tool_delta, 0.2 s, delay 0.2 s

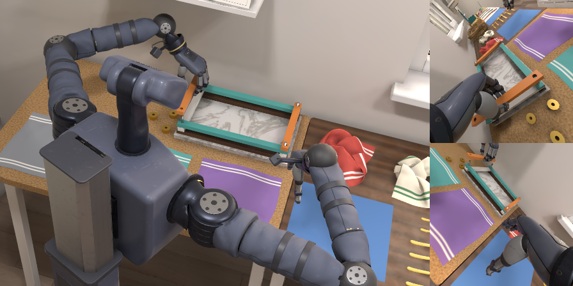R 310 1213 1144, 0 100 0, -4 0 100, 96, tips 15 -12 123, 21 106 124, 4 106 125, -13 107 122, -28 104 102. L 25 1248 1552, 0 100 0, -94 0 34, 16, tips 16 -31 124, 21 -62 126, 5 -61 125, -13 -60 121, -27 -58 109. Base. Camera 2144, 5 69 72, 100 -8 0

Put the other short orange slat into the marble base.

R500500500 L499494505500500500485t499471488i499518493m499508497r501505498l500500500
